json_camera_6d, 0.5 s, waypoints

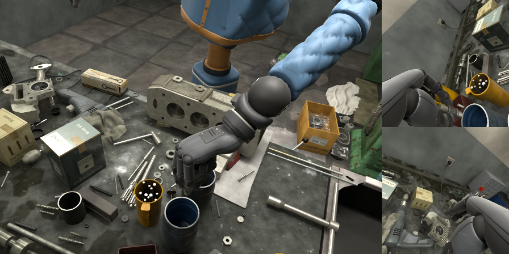R -262 -353 763, -9 73 68, -87 28 -41, 96, tips 17 -13 122, 29 106 123, 6 107 125, -18 107 121. L -2 110 536, -18 89 42, 94 2 35, 1, tips 16 -35 123, 25 -60 125, 6 -45 63, -14 -43 56. Camera 647, 9 -73 -68
{"right": {"position": [-0.262, -0.353, 0.763], "rotation": [0.490, 0.625, -0.608, -0.867, 0.276, -0.414], "gripper": 0.096, "thumb": [0.017, -0.013, 0.122], "index": [0.029, 0.106, 0.123], "middle": [0.006, 0.107, 0.125], "ring": [-0.018, 0.107, 0.121]}, "left": {"position": [-0.002, 0.110, 0.536], "rotation": [-0.307, -0.455, 0.836, 0.935, 0.019, 0.354], "gripper": 0.001, "thumb": [0.016, -0.035, 0.123], "index": [0.025, -0.060, 0.125], "middle": [0.006, -0.045, 0.063], "ring": [-0.014, -0.043, 0.056]}}

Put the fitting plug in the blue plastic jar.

{"right": {"position": [-0.261, -0.353, 0.763], "rotation": [0.489, 0.625, -0.608, -0.867, 0.277, -0.414], "gripper": 0.096, "thumb": [0.017, -0.013, 0.122], "index": [0.029, 0.106, 0.124], "middle": [0.006, 0.107, 0.125], "ring": [-0.018, 0.107, 0.121]}, "left": {"position": [-0.008, 0.122, 0.528], "rotation": [-0.338, -0.441, 0.831, 0.927, -0.005, 0.374], "gripper": 0.000, "thumb": [0.019, -0.042, 0.121], "index": [0.024, -0.052, 0.122], "middle": [0.006, -0.044, 0.064], "ring": [-0.013, -0.043, 0.056]}}
